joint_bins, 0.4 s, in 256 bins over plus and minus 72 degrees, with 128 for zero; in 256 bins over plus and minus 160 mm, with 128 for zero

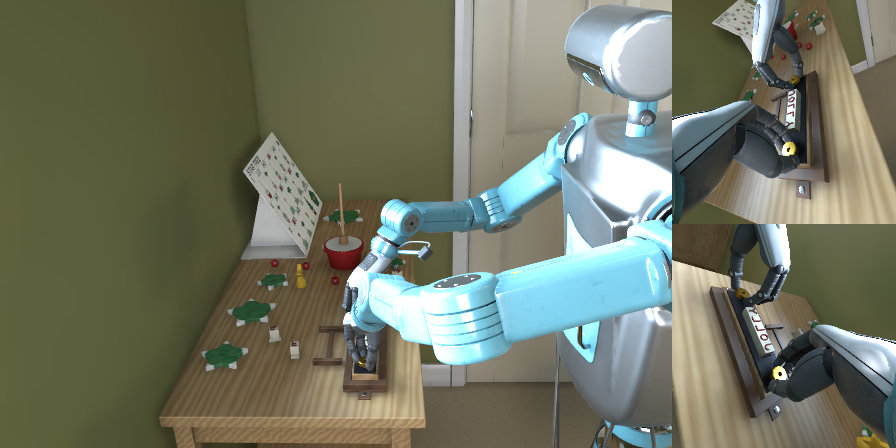R joints 36 39 -36 106 45 -68 6, 509 -192 50, 0 0 -100, 84 55 0, 18, tips 14 30 124, 24 62 125, 6 64 125. L joints 90 17 -108 87 68 -34 24, 508 -31 50, -1 1 -100, -53 84 1, 18, tips 15 -31 124, 24 -64 125, 6 -63 125. Torso joints 299. Base. Camera 434 915 729, 11 -92 -38, -99 -9 -7

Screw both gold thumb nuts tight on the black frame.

122 115 130 137 85 104 180 8 128 128 128 128 128 128 128 128 128 114 124 152 102 182 106 22 9 128 128 128 128 128 128 128 128 128 128 128 128 128
